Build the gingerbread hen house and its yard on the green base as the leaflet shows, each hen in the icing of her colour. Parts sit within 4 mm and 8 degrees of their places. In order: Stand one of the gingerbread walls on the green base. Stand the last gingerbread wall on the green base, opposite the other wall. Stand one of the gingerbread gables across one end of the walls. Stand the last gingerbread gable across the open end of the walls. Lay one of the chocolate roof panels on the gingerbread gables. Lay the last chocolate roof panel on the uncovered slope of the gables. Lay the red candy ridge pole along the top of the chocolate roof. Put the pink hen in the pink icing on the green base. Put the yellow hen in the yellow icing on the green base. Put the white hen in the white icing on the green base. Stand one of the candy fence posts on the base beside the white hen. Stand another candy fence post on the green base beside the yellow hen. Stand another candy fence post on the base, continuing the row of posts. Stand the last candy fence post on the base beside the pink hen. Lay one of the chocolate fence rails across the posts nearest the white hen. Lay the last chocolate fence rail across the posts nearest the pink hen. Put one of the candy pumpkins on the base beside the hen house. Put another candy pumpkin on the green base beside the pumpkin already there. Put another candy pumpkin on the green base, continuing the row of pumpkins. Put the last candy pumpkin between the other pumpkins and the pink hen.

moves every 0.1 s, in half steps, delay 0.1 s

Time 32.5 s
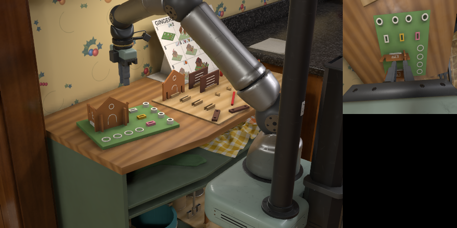C525 R464652629500600500555500417015e516567560

B500448500
B500457500
B500469500
B500483500
hold
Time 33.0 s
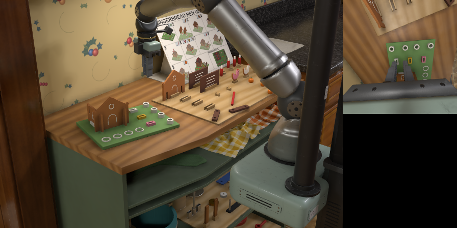C525 R480652647500600500555500417015e529567576

hold
hold
hold
hold
hold
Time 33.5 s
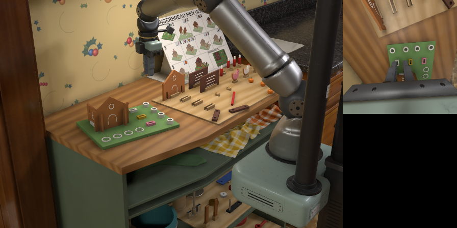C525 R480652647500600500555500417015e529567576

R506494508500500500507
R513490520500498500500
R525492541500492500500
R538498561500486500500
R548502573500482500500
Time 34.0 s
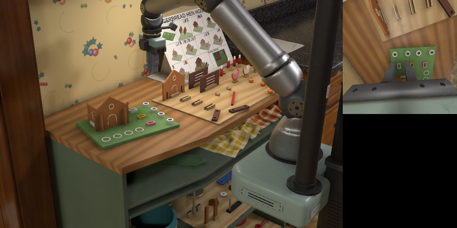C525 R485650656500600500560500420022e531568581

R550506579500480500500
R550510581500480500500
R550514579500480500500
R544516567502482500500
R533518553502488500500
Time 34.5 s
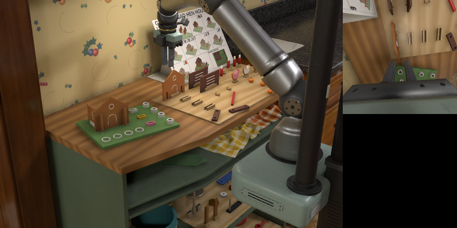C525 R499653677500600500574500433022e535574597

R521518533500494500500
R512516516
R504508506
hold
hold
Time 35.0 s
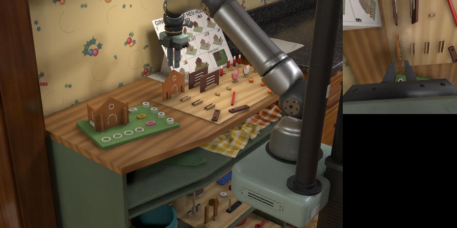C525 R502656682500600500576500435022e536577601

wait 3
R500506504
R500514506
R500524504
R500532502
R500534500
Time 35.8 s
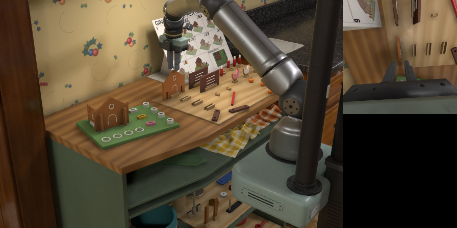C525 R502661683500600500576500435022e535579602

R500532500
R500524500
R500516500
hold
hold
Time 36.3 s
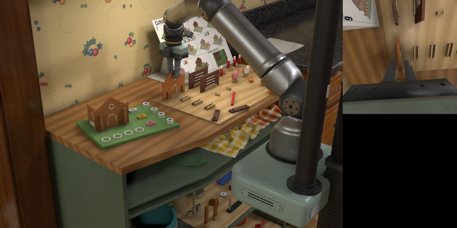C525 R502667683500600500576500435022e534581603

R500500500500500500478
hold
hold
hold
R500498500
R500490500
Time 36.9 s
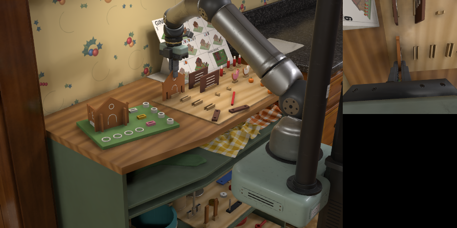C525 R502667683500600500576500435006e534581603

R500480500
R500474500
R500472500
R500480500
hold
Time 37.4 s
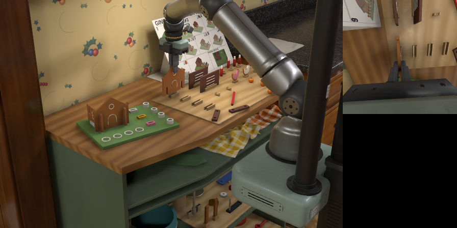C525 R502661683500600500576500435006e535579602

hold
hold
R492492492
R480484483
R459474465500502500500
R441470448500506500500
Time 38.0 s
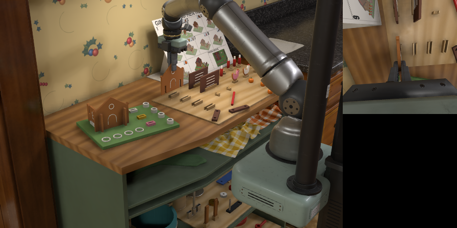C525 R499659680500600500576500435006e534577599

R426470436500510500500
R420470430500512500500
R416470428500512500500
R416472426500512500500e469502455
R418474428500510500500e469506457
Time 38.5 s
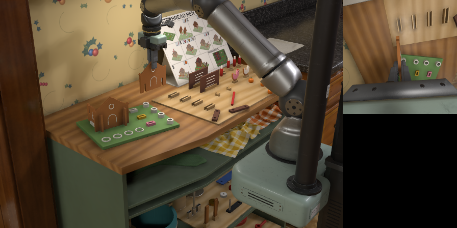C525 R478650662500600500569500427006e526575587

R416474428500510502500
R416476428498512502500
R416480426498512500500
R416486428500512500500
R418490428500512500500
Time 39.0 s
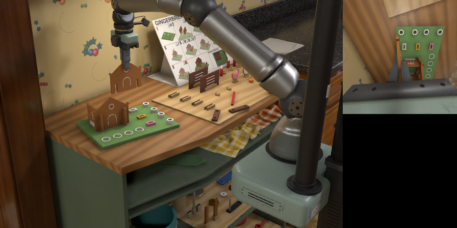C525 R454644641500600500560500420006e518580578

R430502438500508500500
R445512451500504500500
R465516471
R484520486
R496512496
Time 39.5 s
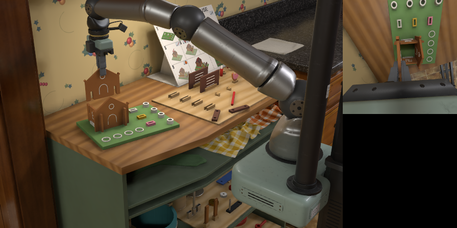C525 R439646628500600500556500417006e513587575

hold
hold
R496504500500502500500
R492506500
R494508500
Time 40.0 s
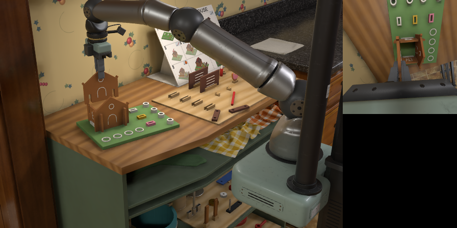C525 R438648628500600500555500416006e512588576

R498508500
R500512500
R500514500
R500508500
hold
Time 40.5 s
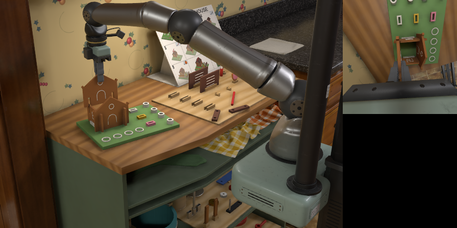C525 R438651628500600500555500416006e511589576

R500500500
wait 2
R500506500
R500514500
R500524500
R500530500
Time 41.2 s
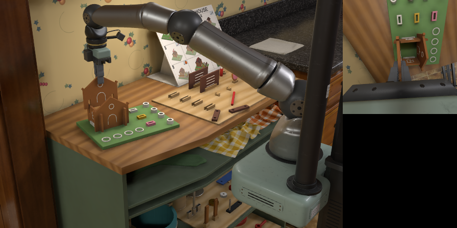C525 R438654628500600500555500416006e511589575

R500536500
R500536500
R500534500
R500532500
R500524500
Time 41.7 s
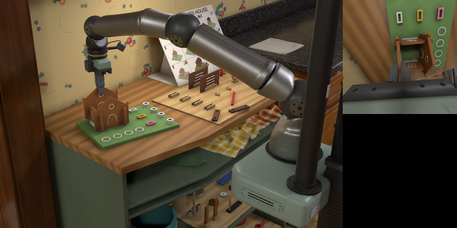C525 R438663628500600500555500416006e510592575

R500514500
R500508500
R500504500500500500510
R500502500500500500509
hold
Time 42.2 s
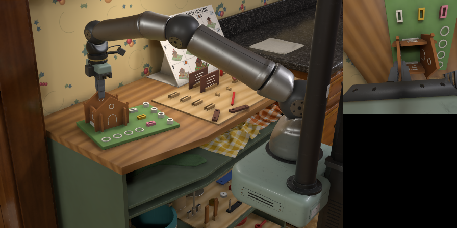C525 R438666628500600500555500416016e509592575

hold
R500496500
R500484500
R504468502
R514444512
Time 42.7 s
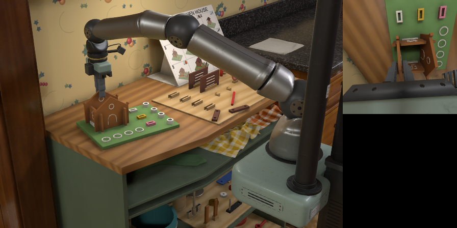C525 R438662628500600500555500416015e510591575

R531430523500498500500
R559448544502496498500
R586478564504494496507e532456503
R598496574506492496500
R600504575506492494500
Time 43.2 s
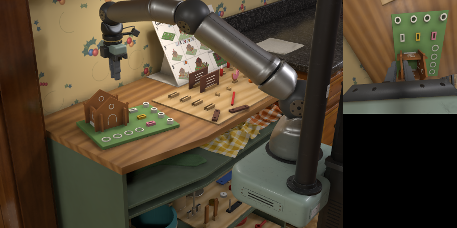C525 R456652642502600503559501419022e518579576

R600512575506492494500
R600516575506492494500
R600514573506492494500
R598514574506490494500
R598516574506490492500
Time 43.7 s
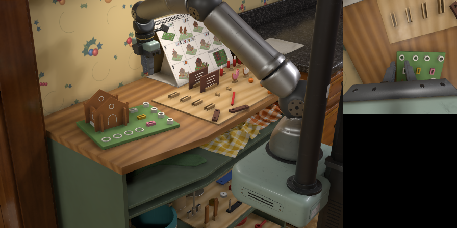C525 R484655663507599508565502424022e526574583

R600516573506492492500
R600516575506492494500
R600514575508492494500
R598516574506492494500
R598518574506492492500
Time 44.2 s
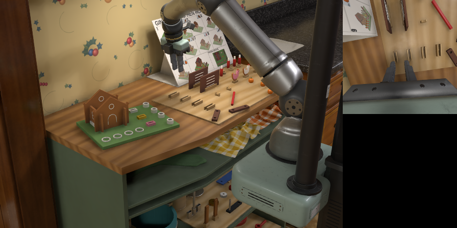C525 R512660683512598515572501430022e533573594

R598520574506492492500
R594520570506492494500e521518543
R584520562504494496500
R569520548502496498500
R543518533502498498500
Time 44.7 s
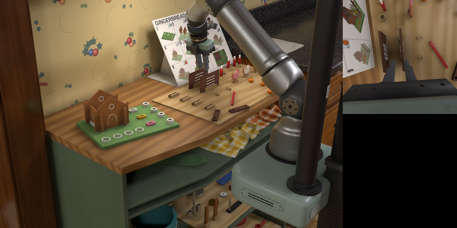C525 R536666701516597519576500435022e540578606

R522516517
R506510508
hold
hold
hold
hold
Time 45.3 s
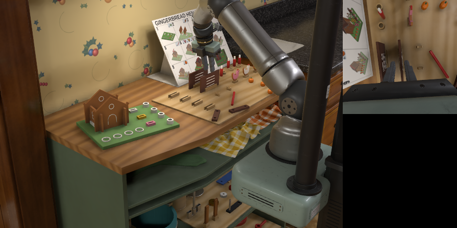C525 R539668703517597520576500435022e541579608

R504506500
R506516500
R504528500
R502534498
R500530500
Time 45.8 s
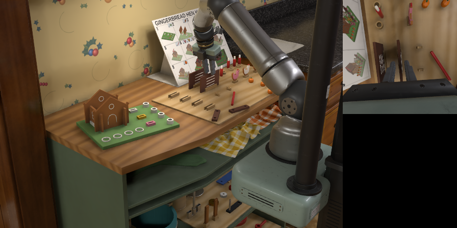C525 R540673703517597520576500435022e540581609

R498520500
hold
R500502500
R500500500500500500478
hold
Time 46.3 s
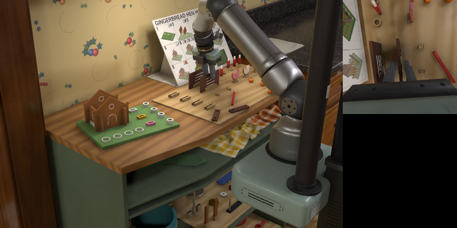C525 R540676703517597520576500435007e540582610

hold
hold
R500498500
R500490500
R500480500
R500472500
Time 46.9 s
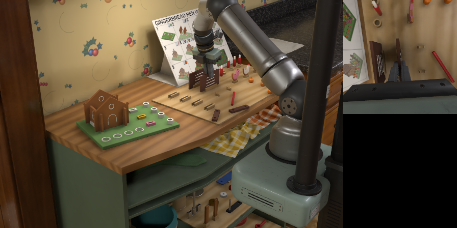C525 R540674703517597520576500435006e540581609

R500472500
R500482500
hold
hold
R494492492
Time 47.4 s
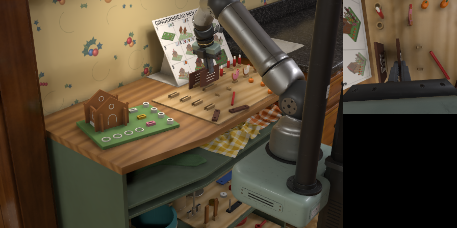C525 R540670703517597520576500435006e541580609

R482482482500498500500
R459480463502490496500
R439482446504484490500
R424482434506474484500
R420486428507464478500
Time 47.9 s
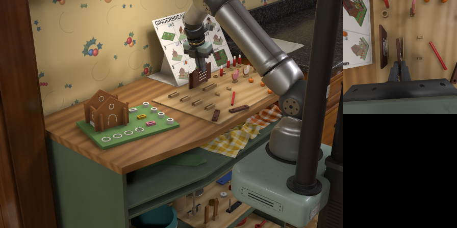C525 R526665692520595525584496445006e534574596

R418488426507462474500
R416488426505462474500
R418486428503462472500
R418486428503464470500
R416488426503464470500
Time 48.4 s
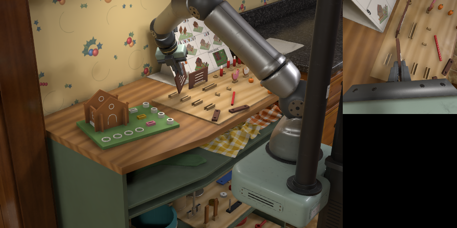C525 R504661671532586539594474478006e523573575

R418488426503464470500
R418486428501466468500
R416486428501468466500
R418488428499468464500
R418486426499468464500e465540451
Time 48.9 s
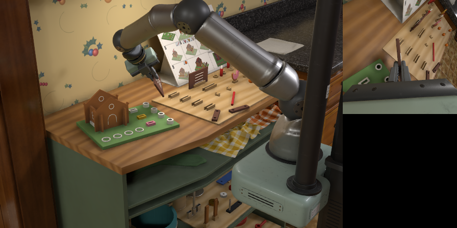C525 R480658651543574553584446508006e513580560

R416486426499470464500
R416486424497472464500
R418488428497474462500
R420490430497478464500
R428496438497484474500
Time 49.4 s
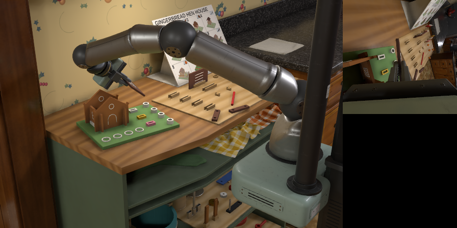C525 R457654630551559563555422529006e504595551

R443502451498490486500
R463510467500496494500
R482514482
R494510494500500500500
hold
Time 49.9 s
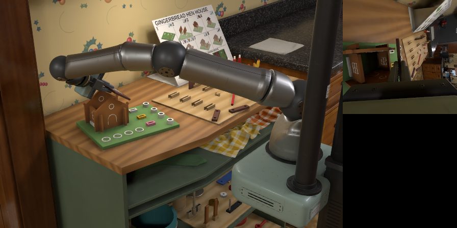C525 R448656622552555565548418531006e500605551

hold
hold
R496502500
R492504500
R492510498
R494512496
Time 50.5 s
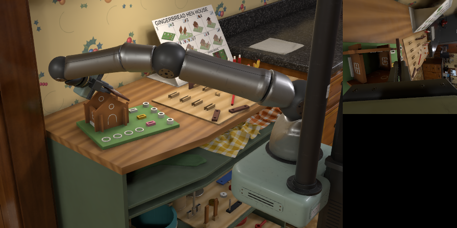C525 R447656622552556565548418531006e500607552

R496512496
R498510498
R500506500
R500504500500500500510
R500502500500500500507
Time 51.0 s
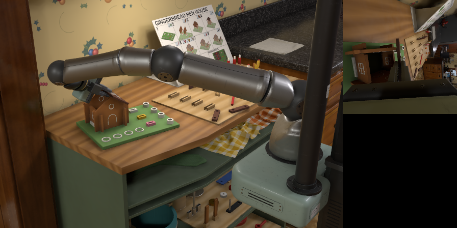C525 R446659622552556565548418531006e499609552

hold
hold
R500498498
R496494494
R492490488
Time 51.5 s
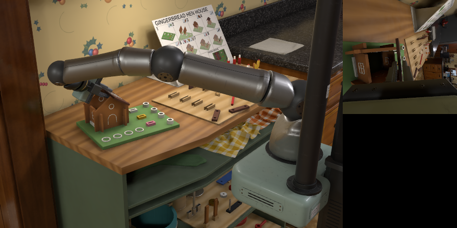C525 R446659621552556565548418531013e499609552

R486486482
R481482478
R481480476
R483478476
R492474488
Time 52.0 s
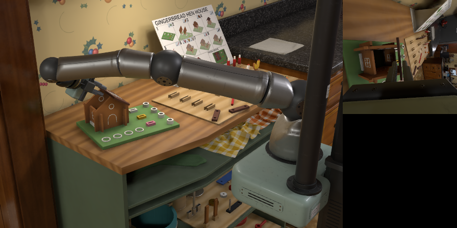C525 R441654615552556565548418532013e498613553

R506472510500500500509
R533474539500504506500
R554478561500508514500
R566486574499514526500
R572498580497520536500
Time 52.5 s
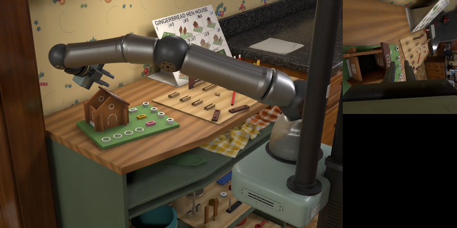C525 R451648627549561562559424528022e504596553

R576506584497526538500
R574510584497528538500
R572512584495528538500
R572512582493530538500
R574512580493532536500e535466549
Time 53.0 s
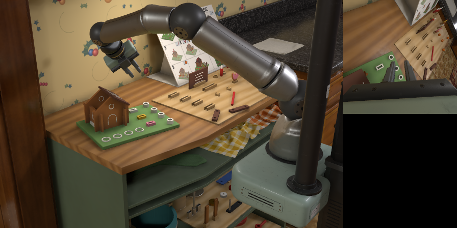C525 R472650650538580547587452511022e515579564

R574514580493532534500
R574512582491534532500
R574512584491534532500
R572512584489534530500
R572510582489536528500
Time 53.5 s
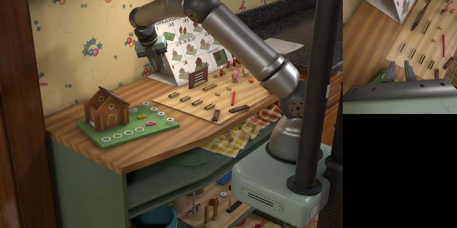C525 R493654673523593529597481482022e525574582

R572514584487538526500
R572514582485538524500
R572514582485538524500
R570516582485538522500
R570520582485536520500
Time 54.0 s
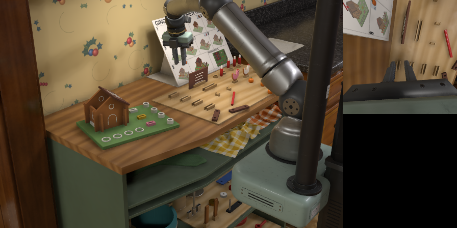C525 R513658696508599510586498449022e537581607

R568526580484530516500
R560532566488520510500
R545536551494512506500
R525532531
R512524516
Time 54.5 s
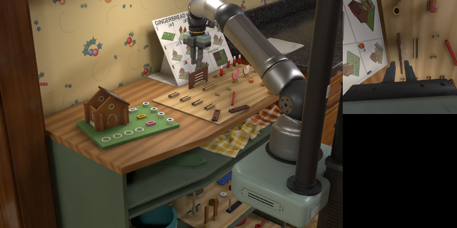C525 R527666713500600500576500435022e549597625

R504514504
R500504500
hold
hold
hold
hold
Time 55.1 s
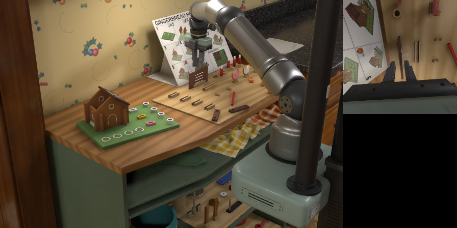C525 R527668713500600500576500435022e549598626

R504508500
R508516500
R506526500
R500532500
R498528500
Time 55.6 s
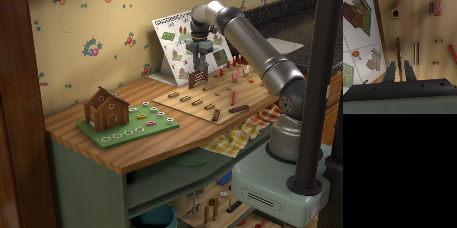C525 R528673713500600500576500435022e548599626

R500518500
R500508500
hold
R500500500500500500478
hold
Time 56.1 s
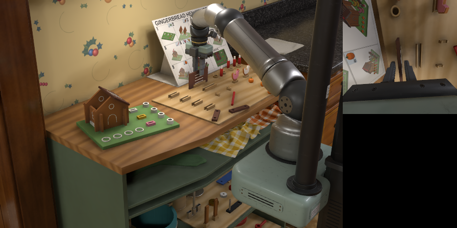C525 R528676713500600500576500435013e548600626

hold
hold
R500498500
R500490500
R500480500
R500472500
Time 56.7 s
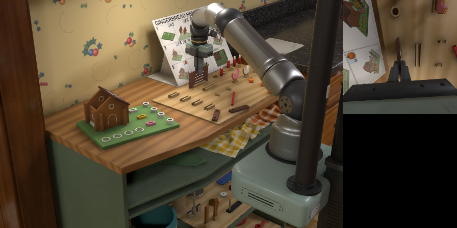C525 R528674713500600500576500435006e548599626

R500472500
R500482500
hold
hold
hold
hold
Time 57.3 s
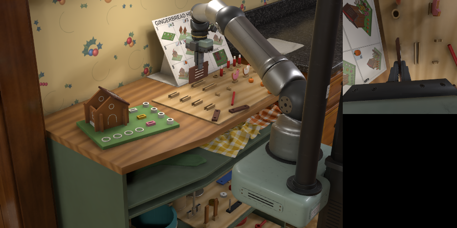C525 R528670713500600500576500435006e549598626

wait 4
R492490490
R481480478500498502500
R461474455498492504500
R440472434494484508500
R424470418492472514500e477446451
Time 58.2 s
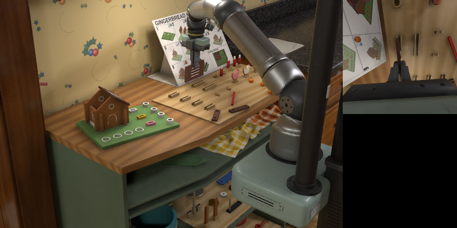C525 R520665704496600498580502440006e546589619

R418472410490464518500e485448452
R414474408491462522500e495450458
R414474408491460524500
R416474406493460524500
R416474406495462524500
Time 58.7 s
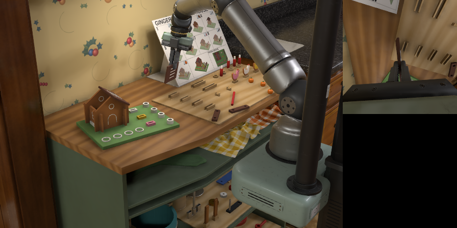C525 R496658678479597486594517472006e544575607

R416472406497462526500
R414472408497462528500
R416472408499464528500
R416472408501464530500
R416470408503464532500
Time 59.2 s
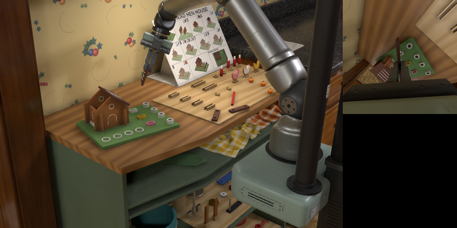C525 R472650652461588474591542506006e545567598

R416472408503466532500
R414472408505468532500
R414472410507470532500
R418484410507472530500
R424502414505476526500e482504486
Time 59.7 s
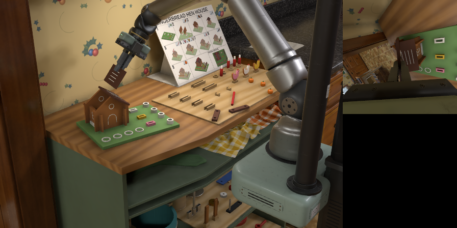C525 R449643627446576464568565534006e544564593

R442532433502486518500
R465554459502494508500
R486548484
R496532496
R502514500
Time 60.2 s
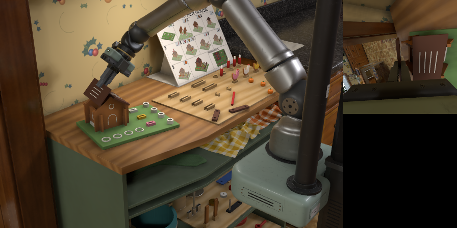C525 R439653616442572462560569540006e539568594

hold
hold
R500500502
R500502502
R496506502
R494508504
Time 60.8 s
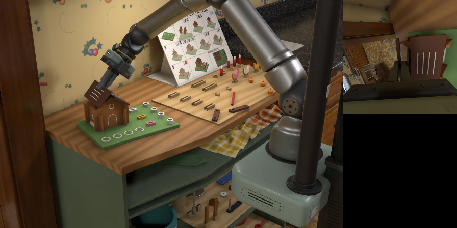C525 R439654616442572462560569540006e539569594

R496512502
R500512502
R500508500
R500504500500500500510
R500502500500500500506
